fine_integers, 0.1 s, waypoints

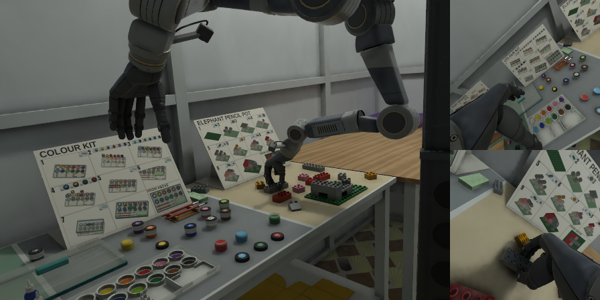R 409 -248 21, 0 0 -100, 92 -38 0, 27, tips 15 25 125, 24 67 126, 6 67 125, -9 40 65, -21 39 59. L 363 400 331, 0 0 -100, -95 30 0, 96, tips 15 12 123, 21 -106 124, 4 -106 125, -13 -107 122, -28 -104 102. Base. Camera -95 856 422, 53 -82 -21, -85 -52 -9
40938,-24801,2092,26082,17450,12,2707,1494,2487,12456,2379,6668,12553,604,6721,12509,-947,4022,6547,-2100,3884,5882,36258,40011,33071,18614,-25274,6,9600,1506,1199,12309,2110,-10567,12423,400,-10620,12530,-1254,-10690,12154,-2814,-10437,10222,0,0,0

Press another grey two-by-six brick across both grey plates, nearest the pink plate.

40959,-24851,2344,26082,17447,13,1101,1896,5931,11108,2166,4894,11964,597,5143,11845,-994,4018,6132,-2008,3938,5461,36279,40028,33055,18735,-25254,63,9600,1501,1197,12309,2112,-10565,12424,400,-10619,12530,-1256,-10691,12154,-2816,-10436,10223,47,24,-5
